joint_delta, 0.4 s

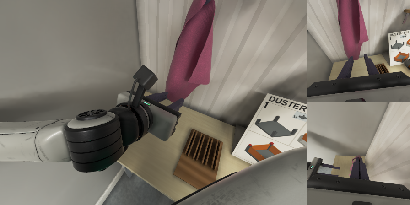R joints 147 72 -99 103 -65 84 9, 453 -294 544, 61 36 -71, 51 -86 0, 2. L joints 82 12 -85 128 -151 67 68, 374 -184 316, 50 -74 -45, -83 -56 1, 44. Torso joints 361. Base. Head -22 46. Camera 145 -30 581, 64 -26 -72, -38 -93 0

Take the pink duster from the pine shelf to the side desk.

R502496501494502503498498 L534509518453548386444500 T497 B500500500 E499500
